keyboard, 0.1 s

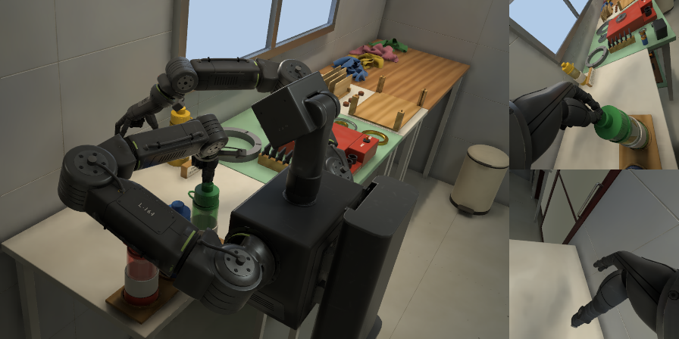R -209 665 1192, 0 100 0, -99 0 -15, 81, tips 13 -11 103, 20 89 104, 6 90 105, -8 34 56, -18 33 50. L -24 710 1111, 0 100 0, 6 0 -100, 0, tips 13 -41 103, 20 -45 105, 4 -38 104, -8 -35 49, -18 -34 44. Base. Camera 1736, 7 51 86, 99 -13 0

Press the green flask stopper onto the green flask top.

L> a12 r5 s20
